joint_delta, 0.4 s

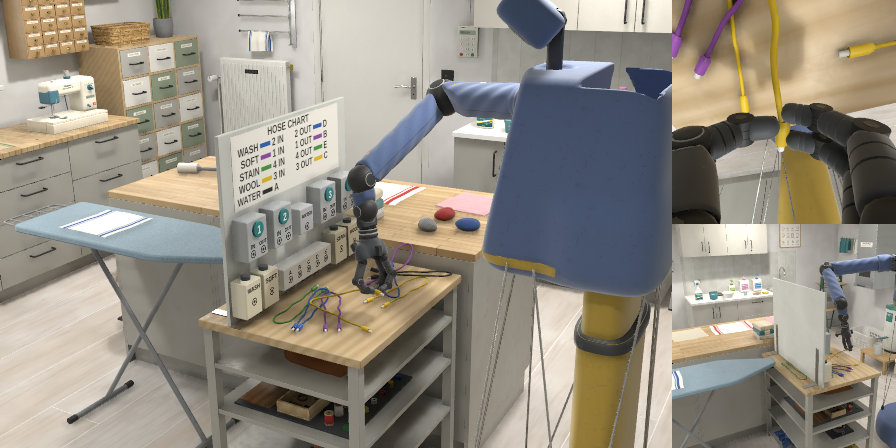R joints 87 33 -118 107 -60 0 -86, 612 -127 99, -18 10 -98, -37 -93 -2, 3, tips 0 -16 158, 15 6 160, -15 13 161. Torso joints 894. Base. Camera -515 1993 1134, 49 -81 -32, -86 -51 -2

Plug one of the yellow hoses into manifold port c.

R511571555504510568673497t500509495i500492495m500489495 T495 B500500500
